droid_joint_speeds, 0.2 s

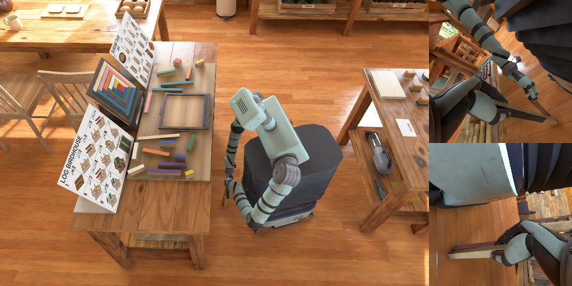R joints 35 24 -70 39 -11 37 -32, 327 -120 177, 46 23 -86, -21 97 15, 8, tips 12 29 104, 16 49 105, 3 50 105. L joints 57 28 -85 92 26 -34 16, 348 -52 335, 12 -5 -99, -2 100 -5, 8, tips 12 -27 104, 17 -47 105, 3 -48 105. Torso joints 20. Base. Camera 654 821 2048, -15 -58 -80, -97 25 -1

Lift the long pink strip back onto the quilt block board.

[0.00, 0.00, 0.00, -0.01, 0.00, 0.00, 0.00, 1.00, 0.000, 0.000, 0.000, 0.000, 0.000, 0.000, 0.000, 0.000, 0.000, 0.02, -0.08, 0.01, -0.04, 0.02, -0.08, 0.02, 1.00, 0.001, -0.004, -0.005, 0.000, 0.000, 0.000, 0.000, 0.000, 0.000, 0.000, 0.000, 0.000, 0.00]
